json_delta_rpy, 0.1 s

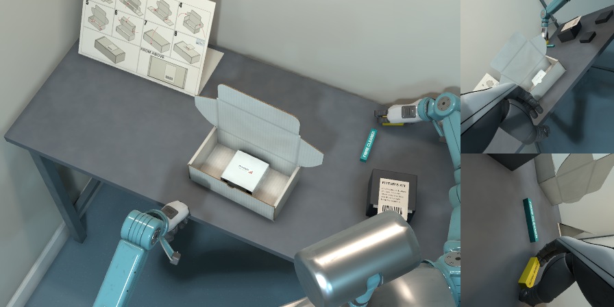R 671 -447 816, 48 -14 -87, 34 94 3, 59, tips 15 8 125, 20 83 126, 4 82 126. L 473 268 970, 7 6 -100, -64 77 0, 26, tips 15 -26 124, 21 -67 125, 4 -67 125. Base. Camera -235 359 2454, 50 -17 -85, -34 -94 -1

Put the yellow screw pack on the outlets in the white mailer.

{"right": {"grip": 0.43, "thumb": {"thumb_x": -0.1, "thumb_y": 3.6, "thumb_z": -1.0}, "index": {"index_x": 0.2, "index_y": -4.2, "index_z": -1.0}, "middle": {"middle_x": 0.0, "middle_y": -2.7, "middle_z": -0.9}}}
